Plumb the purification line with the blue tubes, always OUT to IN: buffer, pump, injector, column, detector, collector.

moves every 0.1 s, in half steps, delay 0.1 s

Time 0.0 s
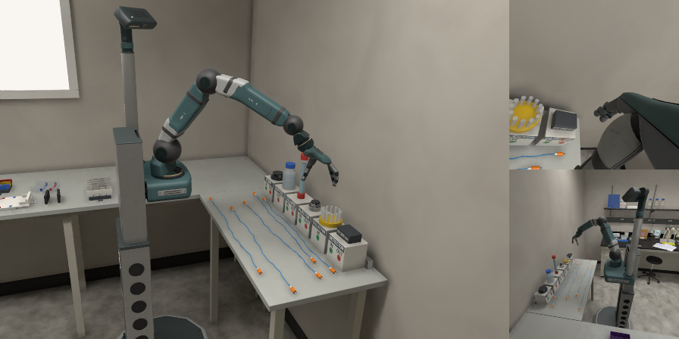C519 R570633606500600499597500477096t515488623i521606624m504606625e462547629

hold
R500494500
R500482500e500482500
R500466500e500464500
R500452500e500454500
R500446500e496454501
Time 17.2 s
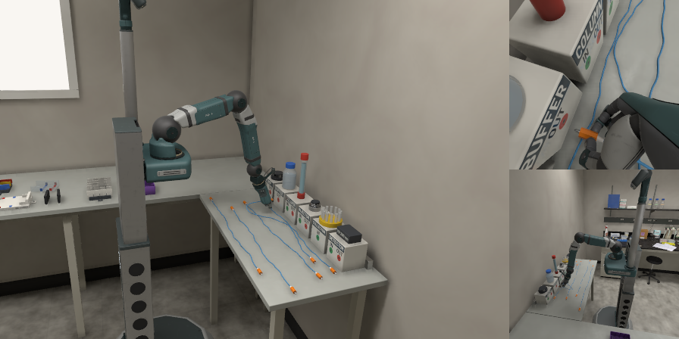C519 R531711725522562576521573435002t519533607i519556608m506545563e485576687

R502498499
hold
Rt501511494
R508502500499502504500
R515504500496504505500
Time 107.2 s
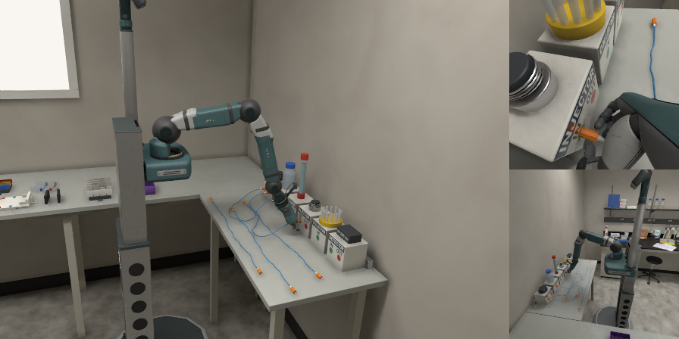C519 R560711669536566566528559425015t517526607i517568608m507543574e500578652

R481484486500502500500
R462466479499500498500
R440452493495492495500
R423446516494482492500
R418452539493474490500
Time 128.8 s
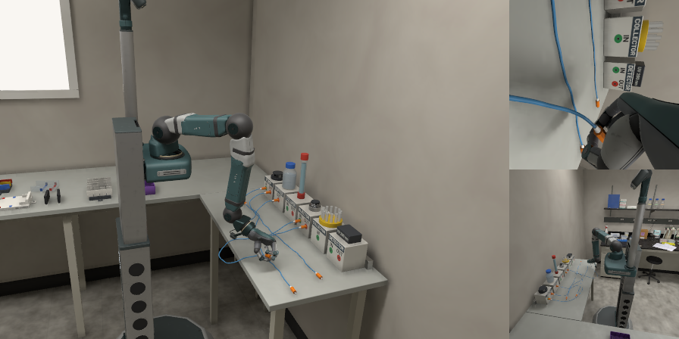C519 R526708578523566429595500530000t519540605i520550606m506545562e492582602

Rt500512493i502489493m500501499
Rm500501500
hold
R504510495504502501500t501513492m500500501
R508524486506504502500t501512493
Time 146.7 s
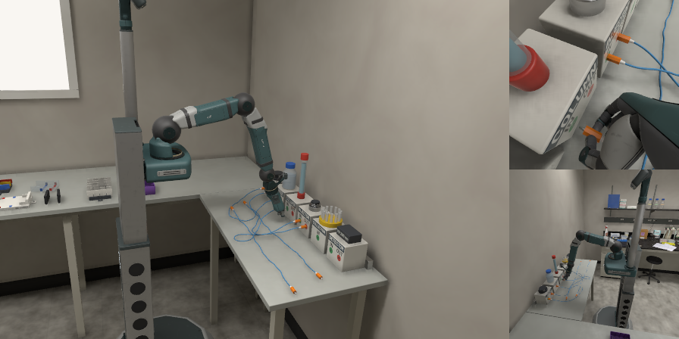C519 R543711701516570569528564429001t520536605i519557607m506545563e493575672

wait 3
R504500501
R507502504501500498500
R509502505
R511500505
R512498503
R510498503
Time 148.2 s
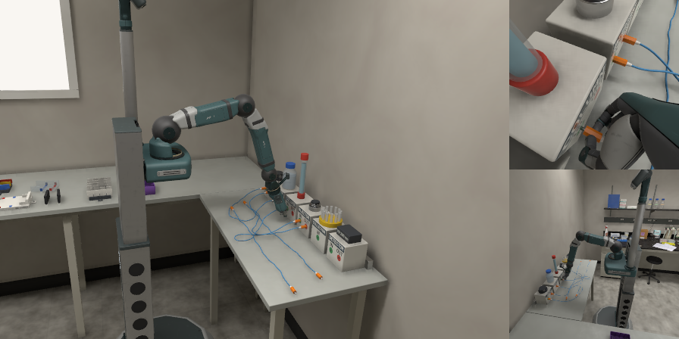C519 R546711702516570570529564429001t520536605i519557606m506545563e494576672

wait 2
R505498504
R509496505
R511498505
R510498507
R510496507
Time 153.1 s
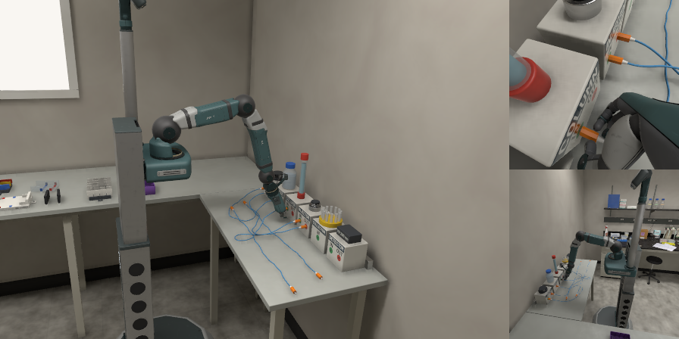C519 R547711702524566571527566430008t517530606i518564607m506544574e494577672

Rt500501500i500496500
Rt500502500i500496500
Rt501503500i501496500
Rt501504500i501495500
Rt500498500i500495500
Rt500504498i500496498m500500499
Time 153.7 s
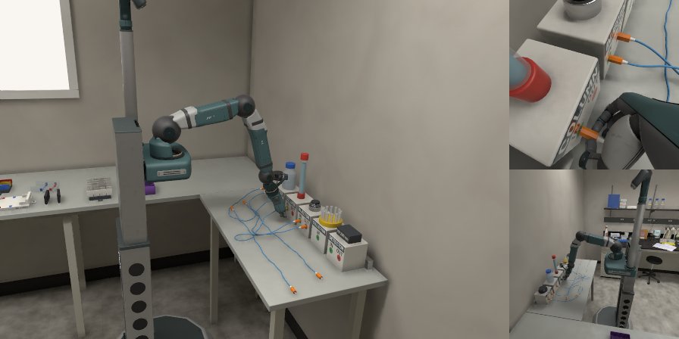C519 R547711702524566571527566430003t518533607i519559608m506544574e494577672

Rt502514492i503488491m500500497
Rt503524485i504481485
Rt503525483i505478483m500500497
Rt503525484i505478484m500500497
Rm500500497
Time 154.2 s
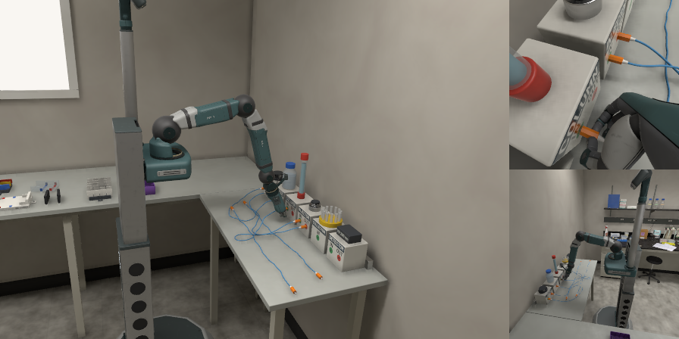C519 R547711702524566571527566430000t518535605i519557607m506544571e494577672

Ri505477483m500500497
Rm500500497
hold
R502500501m500500497
R507498504
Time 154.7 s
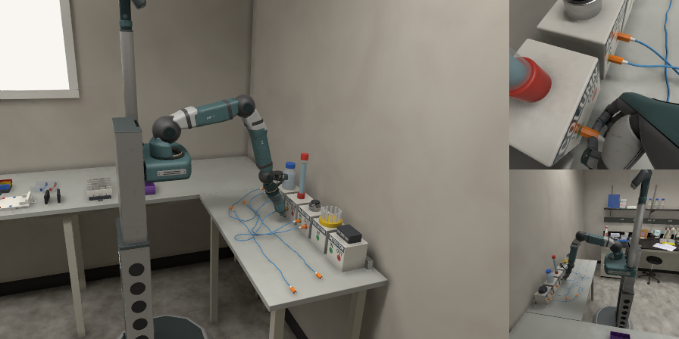C519 R547711702524566571527566430000t517536605i519557607m507544566e494577672

R512494508
R516494509m500501498
R518494509
R516494509
R514492508501498498500
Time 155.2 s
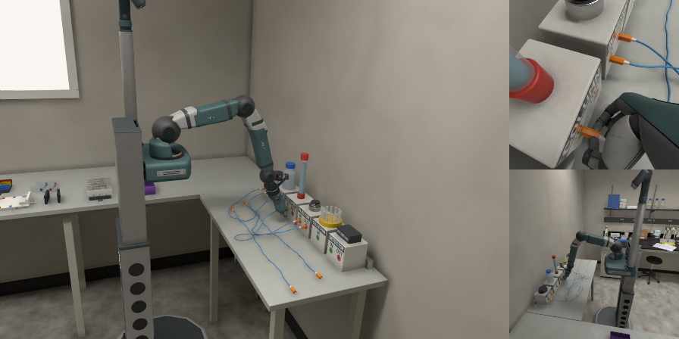C519 R547711702524566571526566430000t516536605i518558607m507545563e494577672

R512492510
R509494511
R507496506
R504498501
R500498500
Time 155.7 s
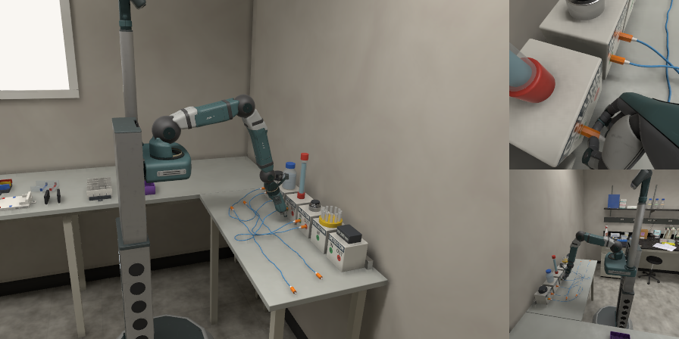C519 R547711702524566571526566430000t516536605i518558607m507545563e494577672

R499498498
R498500499
R498498499
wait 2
Rt502513493i503486492
Rt499500500i500499500
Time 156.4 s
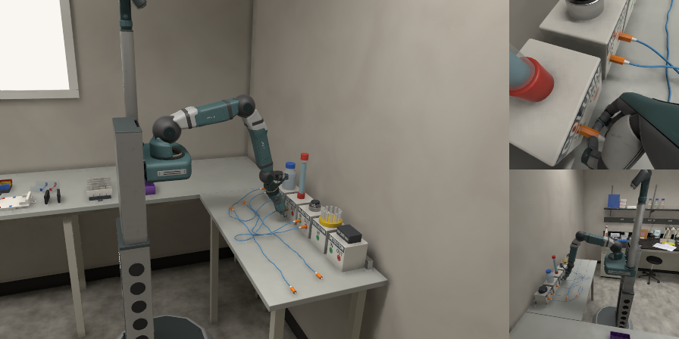C519 R547711702524566571527566430000t517536605i518558607m507545563e494577672

Rt500498500i500502500
Rt500496501i500503500
Rt499491501i499509499m500499503
Rt500490501i499509499m500499506
Rt500494501
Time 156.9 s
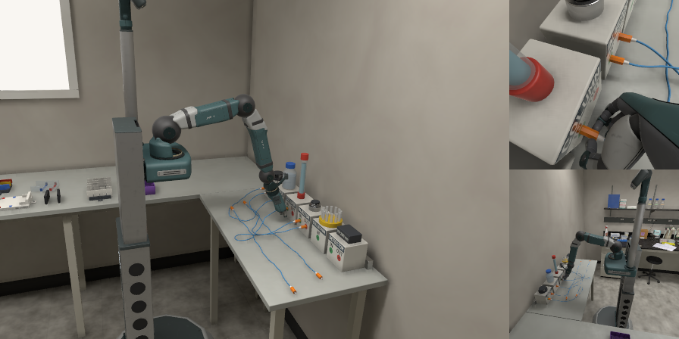C519 R547711702524566572527566430008t517531606i518563608m507545564e494576672

Rt500499499i499502500m500500506
Rt500501499i500499500m500500505
Rm500500504
Rm500500503
hold
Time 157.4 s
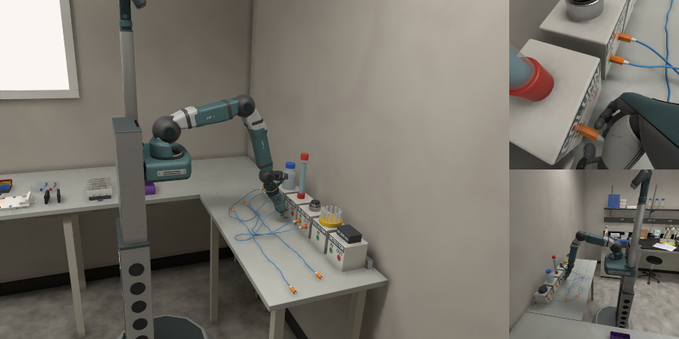C519 R547711702524566572527566430015t517526606i517568607m506544573e494576672

hold
R488484476499500498500
R479466450497498495500
R479454428490484491500
R485450413482470484500
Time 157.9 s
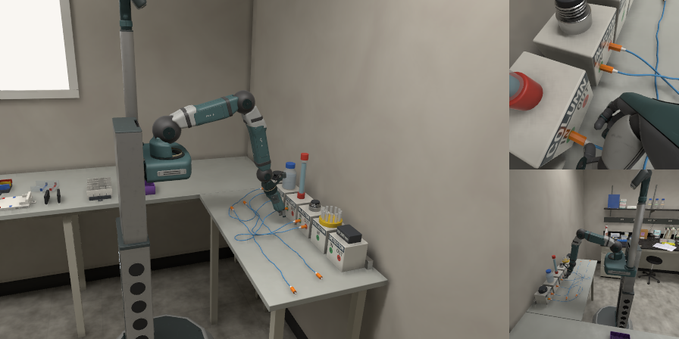C519 R544706695524566571530564430015t517526606i517568607m507544574e493572669

R494454403476464481500
R501460401474464480500
R511468397472464482500
R519476395469466483500
R525484397467466484500
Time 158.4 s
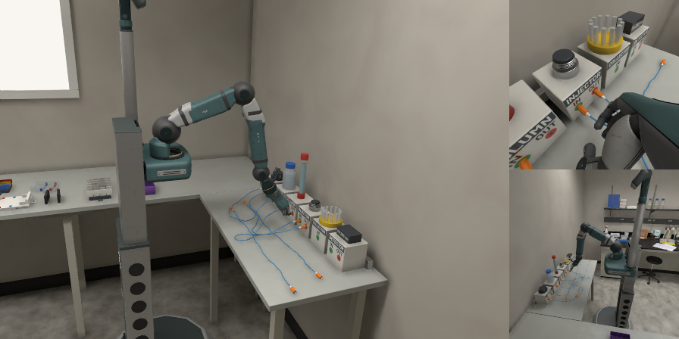C519 R544695666514580558565537433015t517526606i517568607m507544574e493559650

R529490396465466486500
R534494395464466488500
R533496397462466487500
R533498397460466489500
R533500397459466490500
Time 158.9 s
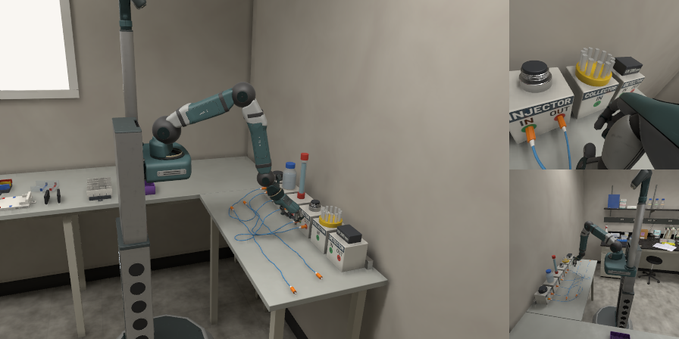C519 R552694641510593535585511448015t517526606i517568607m507544574e494559637

R533500397456466494500
R533498397455466496500
R533500399455466496500
R531504399453466497500
R531510399451466498500
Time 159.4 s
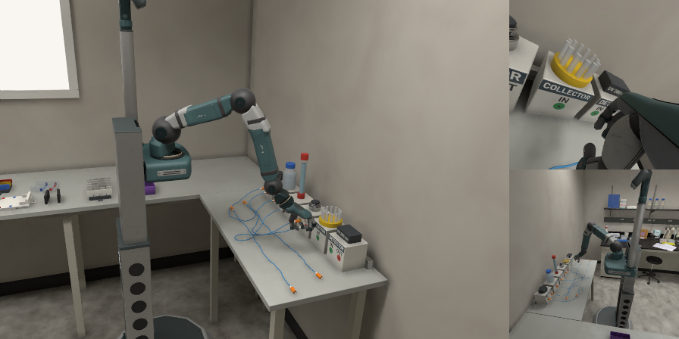C519 R562695610510599495598490481015t517526606i517568607m507544574e494564622

R528516400450466500500
R526526401450466500500
R525538405449466502500
R522550415449468504500
R523558427451468505500
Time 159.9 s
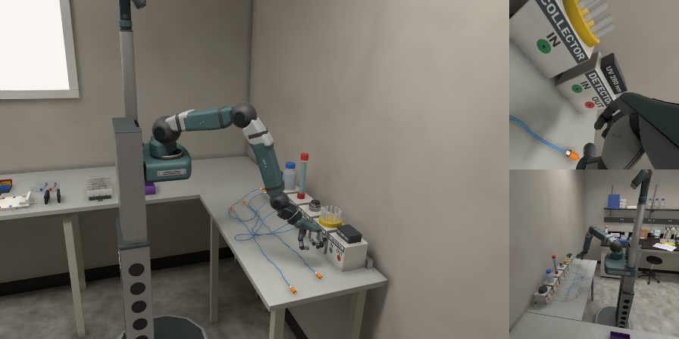C519 R569703584515588455598491517015t517526606i517568607m507544574e496578612

R519560454459472505500
R516554480468476503500
R510534494481486501500
hold
hold
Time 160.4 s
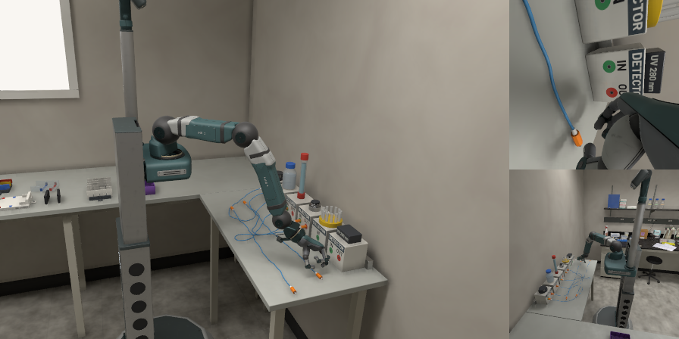C519 R573713576522576439594500535015t517526606i517568607m507544574e497592610

hold
R504518493
R508536486500502500500
R508542488
R504534495
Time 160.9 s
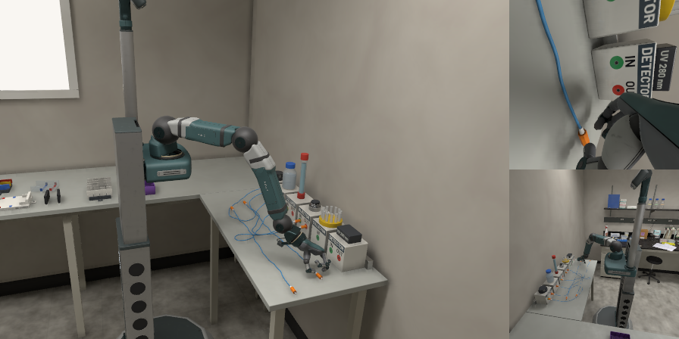C519 R575719574522576439594500534015t517526606i517568607m507544574e497599609

R500520500
hold
Ri500500501
Rt501504501i501496501
hold
Rt501504500i501495500
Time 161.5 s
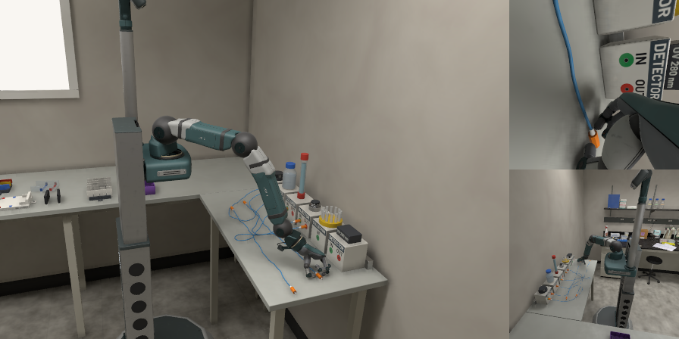C519 R575721574522576439594500534012t517528606i518566608m507544574e497601609

Ri500495500
Rt500502500i500495500
Rt500502500i500495500
Rt500503500i500495500
Rt500503500i500495500
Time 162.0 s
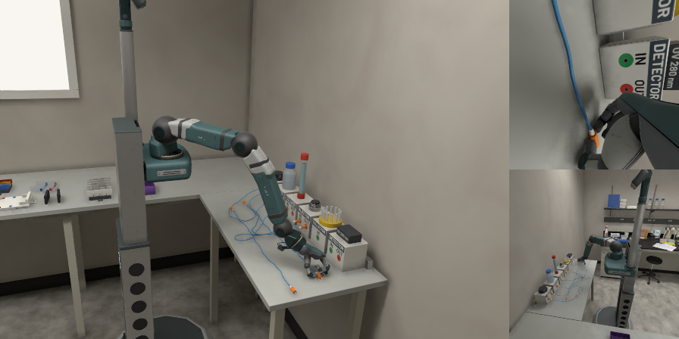C519 R575721574522576439594500534005t517532606i518560608m507544574e497601609

Rt500499500i500499500
Rt501509495i502491495m500500498
Rt503519489i504483488m500500497
Rt504525484i506478483m500500497
Ri505478483m500500497
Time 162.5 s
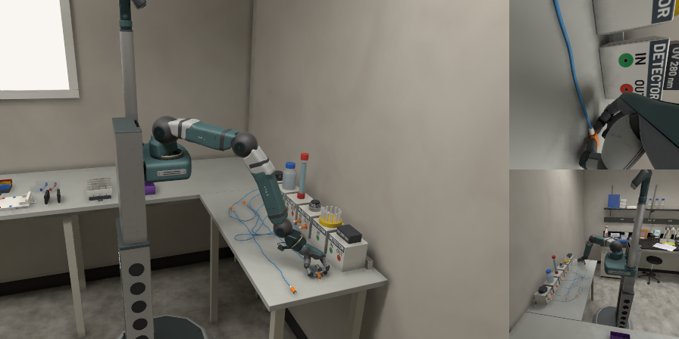C519 R575721574522576439594500534002t518533606i518558608m507544572e497601609

R498498499t504525483i506476482m500500497
R500490500t503525483m500500497
R500480500t502524484i505477483m500500497
R500470500t501520486i505480486m500500497
R497462503t500517489i504483489m500500497
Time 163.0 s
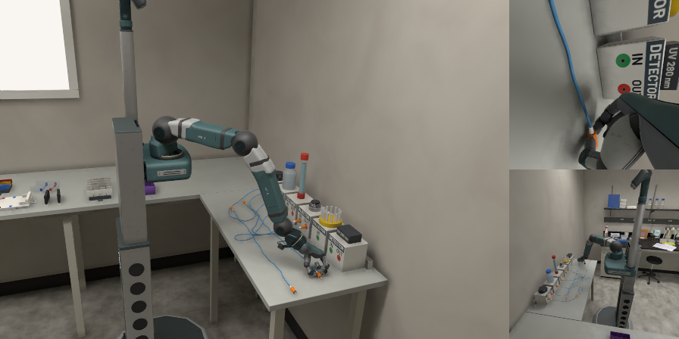C519 R575718574522576439594500534002t519534607i518558608m507544567e497597609

R495460509t500512492i503487492m500500497
R495464511500498500500t499512493m500500497
R495472509
R497484503
Rm500501499
